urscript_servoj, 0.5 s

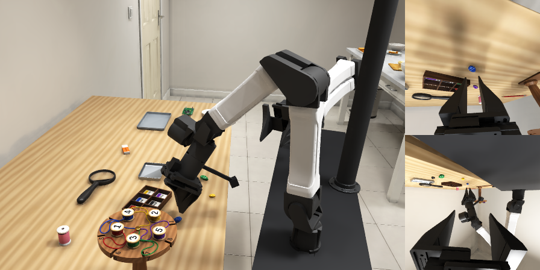R joints 55 -65 176 -6 82 4, 183 -78 131, 43 86 -27, -88 47 10, 75. L joints 17 6 130 22 113 44, 377 241 47, 44 27 -86, -52 86 1, 25. Camera 121 993 609, 24 -88 -41, -96 -28 3
servoj([0.9593, -1.1315, 3.0764, -0.0994, 1.4289, 0.0653]) # right
rq_move(0) # right
servoj([0.3003, 0.1134, 2.2761, 0.3773, 1.9673, 0.7635]) # left
rq_move(168) # left

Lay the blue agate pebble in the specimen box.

servoj([0.2988, 0.1322, 2.2837, 0.3530, 1.9673, 0.7679]) # left
rq_move(145) # left
